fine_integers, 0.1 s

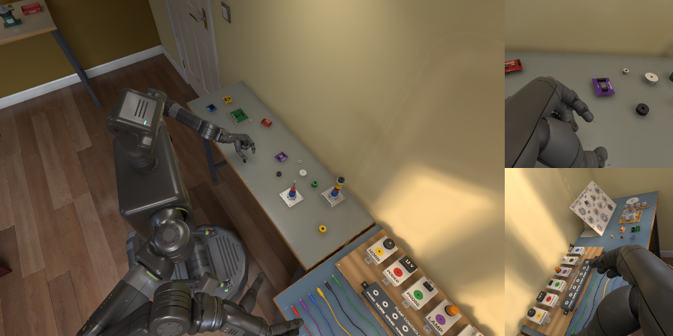R 206 -462 1321, 79 29 -54, 32 -95 -4, 96, tips 15 -12 123, 21 106 124, 4 106 125, -13 107 122, -28 104 102. L 372 201 935, 28 -60 -75, -91 -42 0, 22, tips 15 -20 124, 16 -70 125, 6 -44 74, -10 -40 66, -22 -39 60. Base. Camera 126 -534 1962, 19 53 -83, 94 -34 -1
20558,-46205,132101,-25683,-3915,-14009,9600,1494,-1204,12306,2112,10565,12424,394,10633,12532,-1255,10668,12163,-2816,10436,10223,37181,20085,93466,22137,-14120,8389,2209,1511,-1994,12418,1559,-7010,12532,576,-4395,7366,-976,-4016,6563,-2156,-3933,5951,0,0,0

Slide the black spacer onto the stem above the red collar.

20548,-46181,132101,-25689,-3892,-13987,9600,1492,-1200,12307,2112,10562,12425,393,10631,12533,-1256,10666,12164,-2816,10434,10224,35294,23889,92314,21619,-13952,9008,1986,1513,-2144,12420,1509,-6703,12483,570,-4403,7384,-979,-4027,6570,-2094,-3951,5865,8,-11,-1
